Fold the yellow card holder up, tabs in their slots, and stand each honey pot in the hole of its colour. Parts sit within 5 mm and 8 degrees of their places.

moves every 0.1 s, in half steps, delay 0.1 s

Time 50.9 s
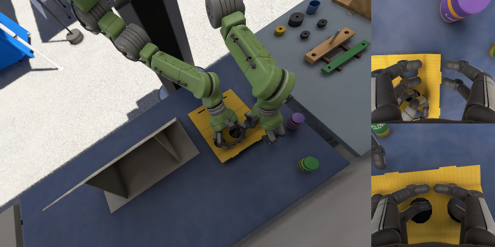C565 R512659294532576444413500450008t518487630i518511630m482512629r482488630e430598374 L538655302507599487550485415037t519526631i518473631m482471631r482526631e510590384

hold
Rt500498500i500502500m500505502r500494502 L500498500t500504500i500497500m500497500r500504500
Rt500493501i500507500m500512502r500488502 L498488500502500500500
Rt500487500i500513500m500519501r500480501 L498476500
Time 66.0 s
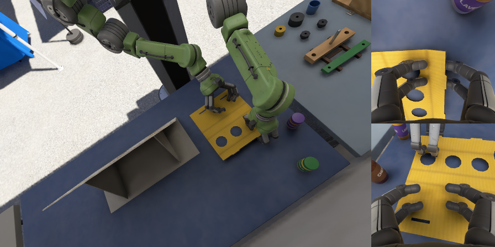C565 R509658332550567445426500432042t518471631i518529631m482531629r482473629e407600391 L535661304502600496548496412019t519518631i518482630m482482630r482520631e512587379

Rm500497503 L492502511487488494500
Rm500496503r500497503 L492502513487496492500m500498501r500499500
Rm500496504 L489502516487500492500
Rr500496504 L489502518489500492500
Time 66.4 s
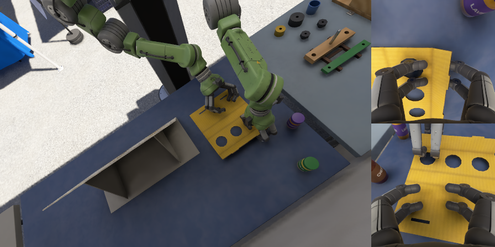C565 R509658332550567446426500432042t518471631i518529631m482531628r482472629e407600391 L533660305508599488553485417022t519521632i518483629m482483629r482522632e508593386

Rm500496504 L490502519493500495500
Rm500496504r500496504 L491504517494500497500t500494497r500496498
Rm500496504r500496504 Li500499501m500499501r500494497
Rr500496505 L494508511t500491496i500500501m500500501r500492497
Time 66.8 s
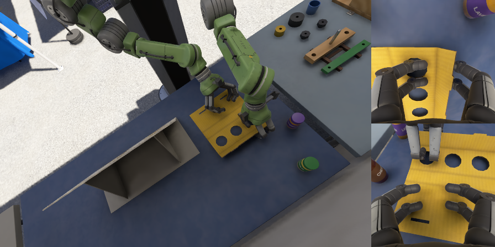C565 R509658332550568446427500432042t518471631i518529631m482530629r482472629e407600391 L532660307511598482553479418024t519523633i518483629m482483629r482525632e506598393

Rm500495505 Lt500490495i500502500m500501500r500490496
Rr500495505 Lt500489495i500503500m500502500r500488495
hold
hold
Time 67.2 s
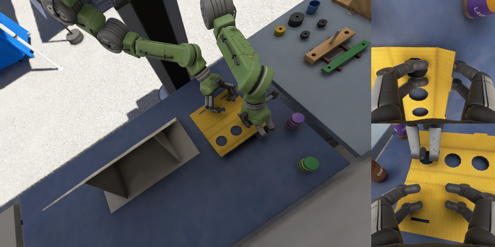C565 R509658332550568446427500432042t518471631i518529631m482530630r482472630e407600391 L532659307511598482553479418021t519522632i518484629m482484629r482523631e506598393

Li500501500r500491496
Lt500492496i500499501m500499501r500492497
L494510509496502497500t500493497i500497501m500497501r500494498
Rr500494505 L494510509489502492500t500494497i500496501r500495498
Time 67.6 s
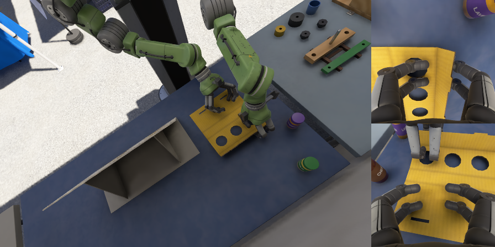C565 R509658332550568446427500432042t518471631i518529631m482530630r482472630e407600391 L532659307511598481553478418020t519521632i518485629m482485629r482523631e506598393

L494508509484500489500
L494508511480500488500t500495497m500497502r500495498
L494508511482500489500r500496498
L494508511486500489500
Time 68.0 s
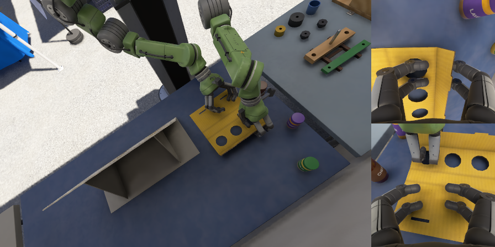C565 R509658332550568446427500432042t518471631i518529631m482530631r482472631e407600391 L532659307518594470550465421021t519522633i518485628m482485628r482524632e503603400

Rr500493504 L494508511488500490500i500496503
L494510511489500492500m500496503r500495498
Rm500495503 L494512511493500495500t500494497
hold
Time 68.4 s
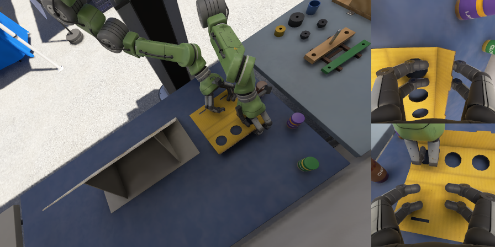C565 R509658332550568446427500432042t518471631i518529631m482530631r482472631e407600391 L532658308523590462548456424022t519523633i518485628m482486628r482525633e501606405

Rr500492504
hold
Rm500495502 Lm500495502
L499512506506500503500
L502504498519500510500
Rm500496502 L505494493528500515500
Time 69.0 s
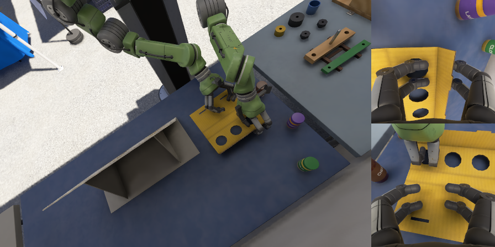C565 R509658332550568446427500432042t518471631i518529631m482529631r482471631e407600391 L532658308522590464549457424023t519523633i518484629m482485628r482525633e501606405

Rr500492503 L508488489531500518500
L508482491529500518500t499494496i500500501m500499501r500494497
L505476495525500517500i500502500m500502500
Rr500492504 L502470500518500513500r500497499
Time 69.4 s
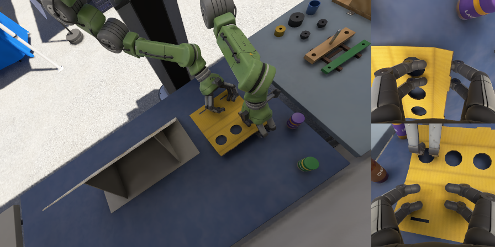C565 R509658332550568446427500432042t518471631i518529631m482529630r482471630e407600391 L533656307510598485553482417022t519519631i518481630m482482630r482520631e506595390

Rr500492504 L499466506513500508500t500499500m500501500r500499500
L496462513507500505500
L493460517i500499500m500499500
L490466521500500500500r500501500
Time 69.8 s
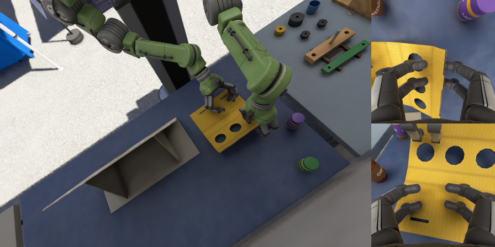C565 R509658332550568446427500432042t518471631i518529631m482529630r482471630e407600391 L532648308503600495554494416019t518517631i518483630m482483630r482518630e509588385

L488470522498500498500m500499500
Rm500497503 L491478517t500499499m500499500
hold
R497534504m500498503r500492505 L502498502t500499499
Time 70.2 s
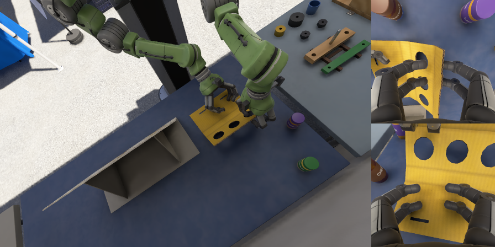C565 R509658332550568446427500432042t518471631i518529631m482529630r482471630e407600391 L529642312504600494554493416020t518518631i518482630m482482630r482519630e507589389

hold
hold
L504500499t500496498i500505498m500505498r500494498
Rr500491505 Lt500490495i500513494m500513494r500486494
L504498499502500502500t500485491i500520488m500520488r500479488
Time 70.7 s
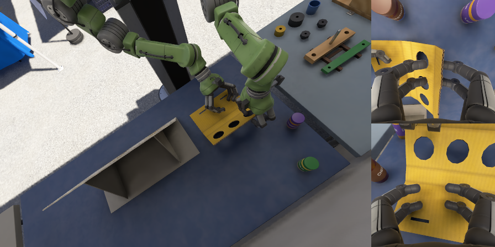C565 R509658332550568446427500432042t518471631i518529631m482529630r482472630e407600391 L529641312504600494554493416019t518518631i518482630m482482630r482519630e507589389

L504496499t500486491i500519488m500519488r500480487
L504498499502500502500t500489495i500514492m500514493r500485492
Rr500490505 L505496497502500500500i500515492m500514493r500485493
L505494497502500500500m500515492
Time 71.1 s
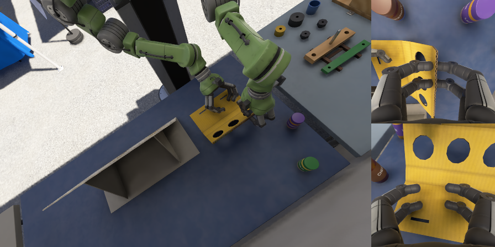C565 R509658332550568446427500432042t518471631i518529631m482529630r482472630e407600391 L529641312502600496554495416000t518508626i518493625m482493625r482509626e508588388

Li500516489m500515490r500485491
L505496497i500516487m500516488
hold
hold
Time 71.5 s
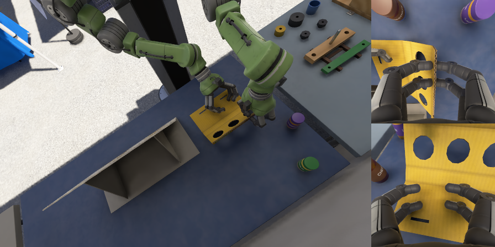C565 R509658332550568446427500432042t518471631i518529631m482529630r482472630e407600391 L529641312502600497554497416000t518508628i518493627m482493627r482508628e508587387

R495532505497500495500 L502498500491500496500
R493532505490502490500r500489506 L499500504481500490500
R491530506482502485500r500489505 L497502508476500485500
R491530506481502482500 L494508511475502483500
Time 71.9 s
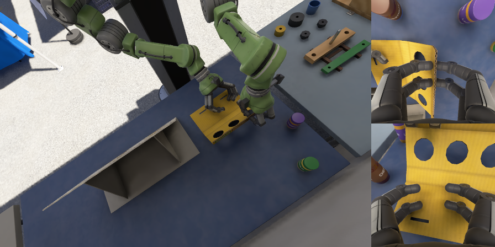C565 R509657332554562442427500432042t518471631i518529631m482529631r482471630e405601392 L529641312507599489554487417000t518508628i518493627m482493627r482508628e506590391

R491530506481502480500m500498502 L492514513471502480500t501491495i500517486m500516487r500486491
R493530507481502482500e485522503 L491518515469500480500e470564576
R493528507482500485500 L491524517471500480500
R493528505486500487500 L489530518471500480500
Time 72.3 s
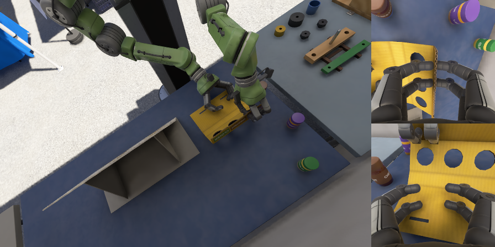C565 R508656333561544434427500432042t518471631i518529631m482529631r482471631e400605393 L529641313521592467550461423000t519509628i518494626m482494626r482509628e501601405

R495528503493502493500e492532501 L490534519473500481500t500488492i500513491m500513491r500483488e483528550
Rm500499501 L490536521475500483500
Rr500490503 L490538521478502486500
L491536517484502489500
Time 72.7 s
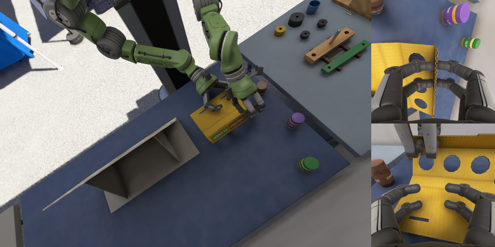C565 R508656334563537432427500432042t518471631i518529631m482529631r482471632e397609393 L527643315533579448543439434000t519510629i518495626m482495626r482510628e496609419

L494530511491500494500
Rm500498500
Rr500490502 L497524506502500500500
hold
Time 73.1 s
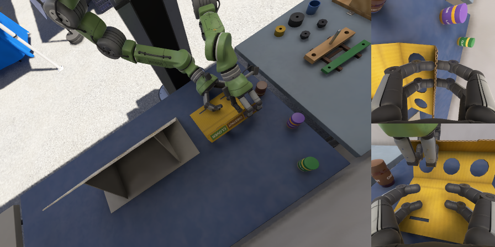C565 R508656334563537432427500432042t518471631i518529631m482529631r482471632e398609393 L527644316536573442540432438000t519510629i518495626m482495626r482510628e495612426

hold
L497528508502500500500
L496532509500500500500
Rr500491502 L496536509500500500500
L494540511500500500500
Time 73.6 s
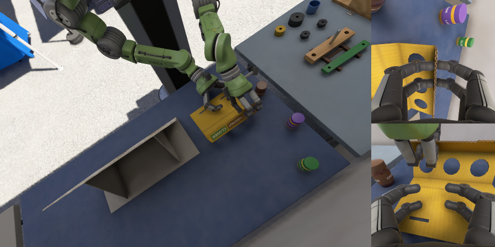C565 R508656334563536432427500432042t518471631i518529631m482530631r482471631e398609393 L527644315537572441539430439000t519510629i518495626m482495626r482510628e494612427

Rm500497500 L494542513502500500500
L494542513504500501500
hold
L494540513
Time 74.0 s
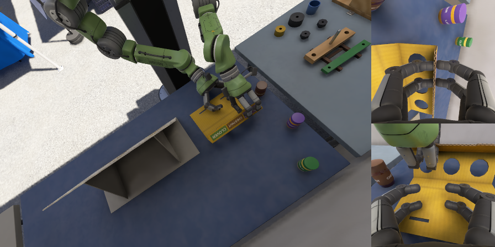C565 R508656334563536432426500432042t518471631i518529631m482530631r482471631e398609393 L527645315539569439537428441000t519511629i518496626m482496626r482511628e494613429

R496528499502500502500
hold
hold
L496524509509500506500
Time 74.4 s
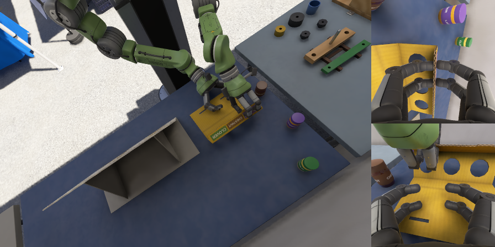C565 R508656333563537432427500432042t518471631i518529631m482530630r482471630e398609393 L527645316539569439537428442000t519511629i518496626m482496626r482512628e494613429

L497508508515500509500
R494528501r500492503 L499494504517500509500
R494524501 L502484500515500509500
R494510501m500497501 L502482498514498511500
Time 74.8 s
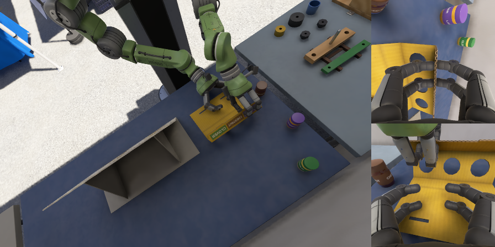C565 R508656333563537432427500432042t518471631i518529631m482529630r482470631e398609393 L527643316536575444540433437000t519510629i518496626m482496626r482511628e495612426

R490496500502500500500t500503500i500497500m500496501r500499502 L503482496513498508500
R481486492498494500500t500505500i500495500m500494500r500507500 L503482496509500506500
R473480483496488497500t500505500i500495500r500512498 L502486498
R456484474497484495500i500495500 L500494502502500502500
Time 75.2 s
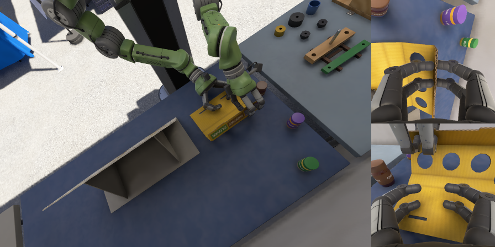C565 R506655333565537433428500430037t518473631i518527631m482525631r482468633e395607394 L527639315532581451544442432000t519509629i518494626m482495626r482510628e496608420

R445494468496484497500t500502500i500497500 Le501508496
R452502473496486497500
R465508479498490498500t500498499i500498499m500497499r500503499
R480512488498494500500t500502498i500492497m500492497r500508497
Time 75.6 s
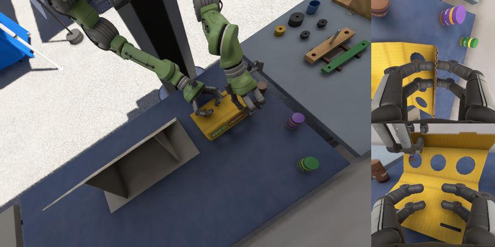C565 R496653327573535441437500423029t518477631i518522631m482522631r482478631e390602402 L527638315531582452544443431000t519509629i518494626m482494626r482510628e496609419

R489516494498496500500t500500499i500499499m500498499r500502499
R496520497t500502501i500502501m500502501r500498501 L500502502
R498524500m500505502
R498522502502500500500m500507503r500496502
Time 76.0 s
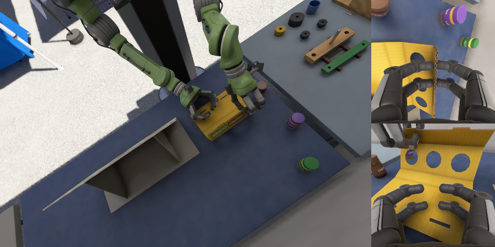C565 R494656325575533443440500420026t518477630i518519629m482517628r482482629e392601403 L527639315531582452544443431000t519509629i518494626m482494626r482509628e496609419

Rm500507503r500495502 Li500515490m500514491
R495518503502500502500m500507503r500494502
Rm500508504r500493503
Rm500509504r500492503 L500496500496500497500
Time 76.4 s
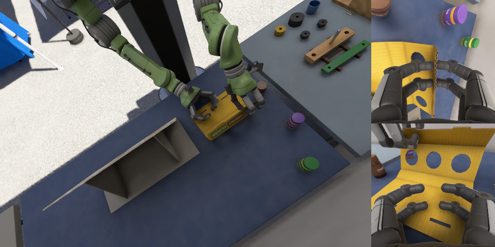C565 R494656325575533443440500420028t518478631i518522630m482518629r482482629e393601403 L527639316531582452544443431000t519509629i518494626m482494626r482509628e496609419

Rm500510504r500491503 L492492513486500489500
Rr500491504 L482486529473500483500
Rm500510505r500491504 L471480548469500480500
R493520503m500511505r500490504 L463480560469498480500
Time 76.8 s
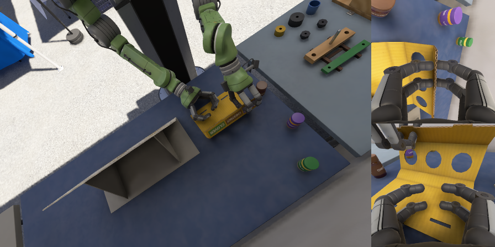C565 R494656325575533443440500420028t518478631i518522630m482519629r482481629e393601403 L525637318536574444540433437000t519509629i518494626m482494626r482509628e494612427

L459488566469498482500
Rm500511505r500490504 L459500566469500482500
L460512562469500480500
R494520501r500493504 L464522554471500480500
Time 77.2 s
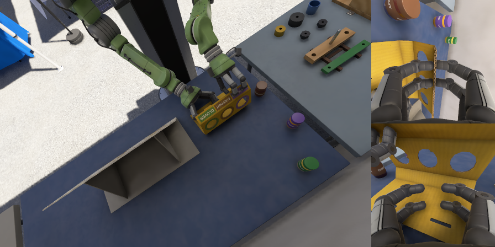C565 R494656325575533443440500420028t518478631i518522630m482522630r482477630e393601403 L517634332546554429530416455000t519509629i518494626m482494626r482509628e493614451

L474528540475502483500
Rm500509504 L483530527480502486500i500515489m500515489
Rm500509504r500494504 L491522515489500492500
hold
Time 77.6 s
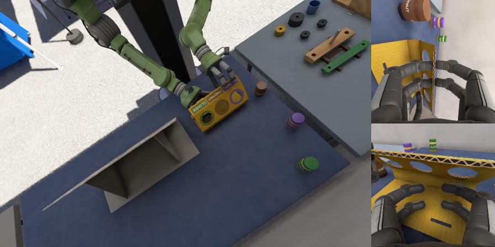C565 R494656325575533443440500420028t518478631i518522630m482522631r482477631e393601403 L511638341551534421519406471000t519509629i518494626m482494627r482509628e499615465

hold
R494522501m500506503
Rm500505502r500496502 L503506496
Rm500504502
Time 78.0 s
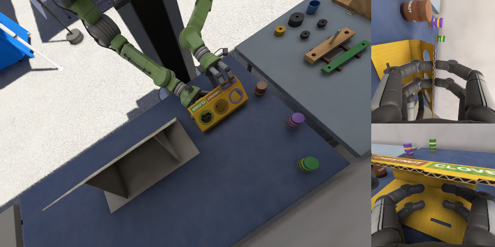C565 R494656325575533443440500420028t518478631i518522630m482525632r482476632e392601403 L510639342552530420516405475000t519509629i518494626m482494627r482509628e500615465

Rm500503502r500497502
Rm500502502e500508502
Rr500497501e497516504
Rm500501501r500498501e500510502
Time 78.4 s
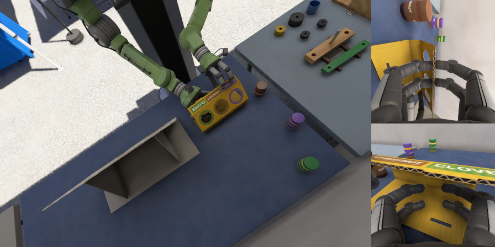C565 R494656325575533443440500420028t518478631i518522630m482525632r482476632e392601403 L510639342552530420516405475000t519509629i518494626m482494627r482509628e500615465

Rm500500501e495518505
Re495518505
Rm500499501r500499501e495520505
Rm500499500e495520505
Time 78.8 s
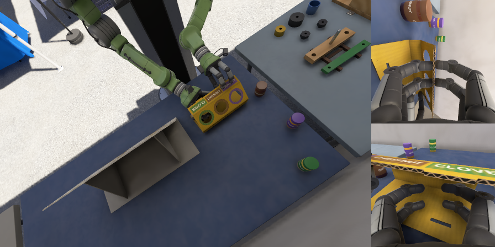C565 R494656325575533443440500420028t518478631i518522630m482525632r482476632e392602403 L510639342552530420516405475000t519509629i518494626m482494627r482509628e500614465

Rm500498500r500500501e493522507
Rm500497500r500501500e493526507
Re490528508
Rm500496499e490532508
Rr500502500e488538510
Rm500495499r500502499e485548514
Rr500503499e481558517
Rm500494498e476572518 Lt499490492m500515488r500484488
R491516504e469578525
R483504515504498503500m500493498r500504499
R468492531504496503500e471472523
R457484545503496505500
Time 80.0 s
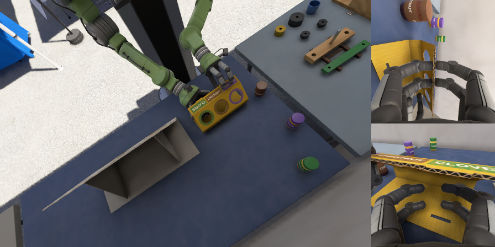C565 R493656326575534444440500420028t518478631i518522630m482522631r482477631e392600403 L510639342552530420517405475000t519509629i518494626m482494626r482509628e500615465

R452476550505498507500m500501500e443490544
R455468547510500512500m500503501r500499500
R449454544516508521500
R441432532528524538500
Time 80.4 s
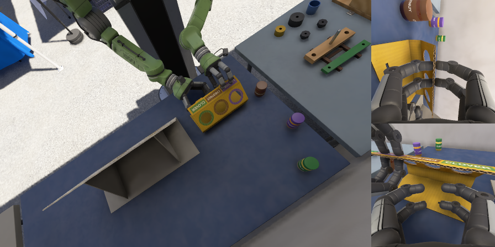C565 R488651336579536450446502416028t518478631i518522631m482520630r482479630e384596409 L510639342551530420517405475000t518509629i518494626m482494626r482509628e500614465

R435408502533544551500t500498500i500502500m500503500r500497500e441550491 Le498498498
R435384456535564563500t500497500m500503500e501554462
R448360409534580567500t500490501i500503500m500504500r500497500e517534460 Lt500489492i500514491m500514491r500483488e499512492
R480368387537578564500t500489501i500503500m500503500r500497500e658520403
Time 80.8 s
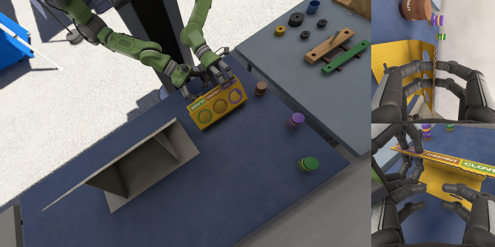C565 R487647346571559462449506414026t518482630i518523631m482523630r482477630e377601409 L510638342549532419517405473000t518509629i518494626m482494626r482509628e500612467

R518420400548558560500t500495500
R551458412551536552500t500499500
R560492426549518542500m500501500
R556518441545508533500t500502500
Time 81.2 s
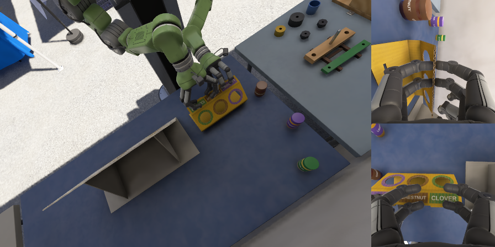C565 R490632324522592469418501443038t518473631i518526631m482525631r482474630e411600389 L510639341551531419517405475000t518509629i518494626m482494626r482509628e500614466

R545530451544504528500
R538540458538502525500
R534548459533500522500
R522540471524500515500
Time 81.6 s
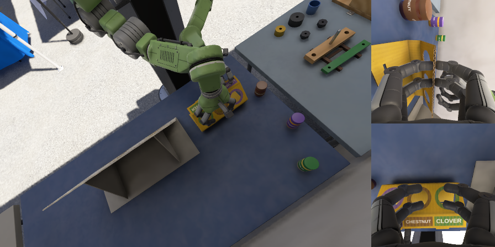C565 R499640314501600498416500446036t518474631i518526631m482526631r482474630e437588366 L510639341551530420517405475000t518509629i518494626m482494626r482509628e500614465

R508518489
hold
R497500504
hold
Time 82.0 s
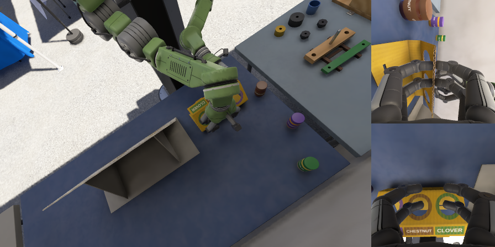C565 R501644312496600506416500446036t518474631i518526631m482526631r482474630e445584358 L510639341551530420517405475000t518509629i518494627m482494626r482509628e500614465

hold
R494512509513498508500
R489522516524496515500 Li500513491m500513491r500484489
R489524518526498515500 Lt500490493i500512492m500512492r500485490
